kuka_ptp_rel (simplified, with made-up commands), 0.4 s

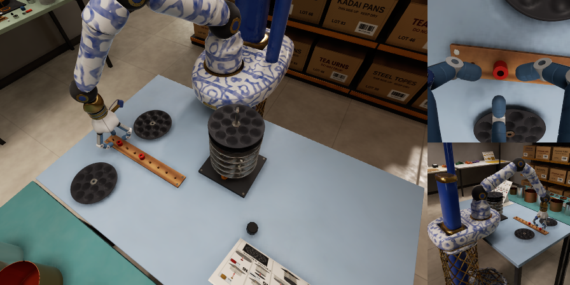R joints 15 53 -17 96 24 36 -112, 491 -230 821, -1 0 -100, 41 91 0, 44, tips 0 -30 133, 26 15 133, -26 15 133. Torso joints 582. Base. Camera 721 378 1515, -48 -32 -82, -52 85 -3

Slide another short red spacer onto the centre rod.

PTP_REL {A1 0.33, A2 1.65, A3 0.74, A4 -0.44, A5 0.30, A6 -1.32, A7 -0.03}
GRIP(29.2)
SET_thumb({thumb_x 0.0, thumb_y 7.1, thumb_z -0.5})
SET_index({index_x -7.3, index_y -4.4, index_z 0.1})
SET_middle({middle_x 6.4, middle_y -3.6, middle_z 0.1})
